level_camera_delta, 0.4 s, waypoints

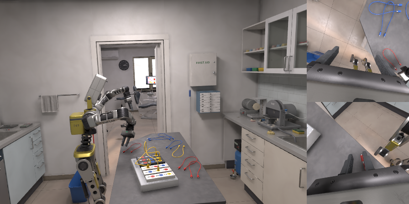R -262 610 1730, -28 76 -58, -88 4 48, 29. L -238 392 2187, 24 97 4, 26 -2 -97, 110. Base. Camera 679, -1 15 99, 100 4 0

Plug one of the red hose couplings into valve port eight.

R495537509503496504500 L500500500 B500500500
